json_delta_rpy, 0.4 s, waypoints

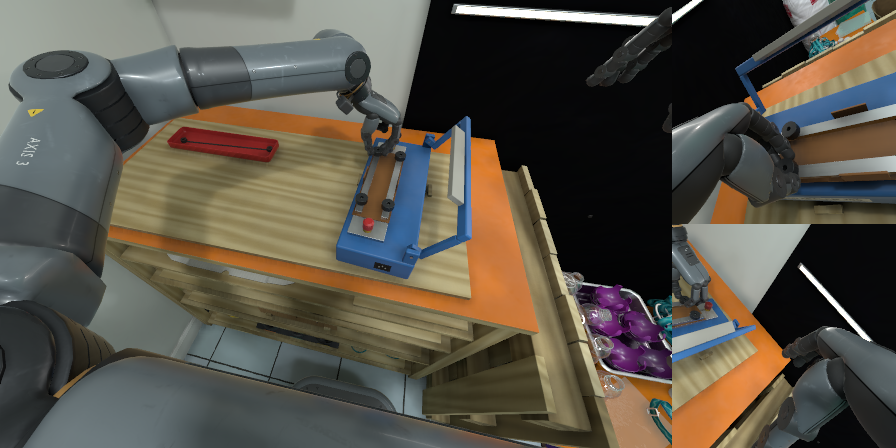R 522 -303 320, 0 0 -100, 97 26 0, 96, tips 17 -13 122, 29 106 123, 6 107 125, -18 107 121. L 635 15 112, 1 1 -100, -36 93 1, 15, tips 18 -30 123, 25 -62 125, 6 -63 124, -13 -42 57. Base. Camera 123 15 482, 59 12 -80, 19 -98 0

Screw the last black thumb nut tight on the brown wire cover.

{"right": {"position": {"x": 0.3, "y": -0.5, "z": -0.3}, "thumb": {"thumb_x": -0.1, "thumb_y": 0.1, "thumb_z": 0.0}, "index": {"index_x": 0.0, "index_y": -0.1, "index_z": 0.0}, "middle": {"middle_x": 0.0, "middle_y": -0.1, "middle_z": 0.0}, "ring": {"ring_x": 0.0, "ring_y": -0.1, "ring_z": 0.0}}, "left": {"position": {"x": 2.0, "y": 1.8, "z": 0.3}, "rotation": {"roll": -0.3, "pitch": 0.6, "yaw": -44.5}, "grip": 0.01, "thumb": {"thumb_x": 1.5, "thumb_y": -19.3, "thumb_z": -6.2}, "index": {"index_x": -1.0, "index_y": 10.8, "index_z": -3.5}, "middle": {"middle_x": 0.0, "middle_y": 7.7, "middle_z": -3.1}, "ring": {"ring_x": 0.1, "ring_y": 0.0, "ring_z": -0.1}}}
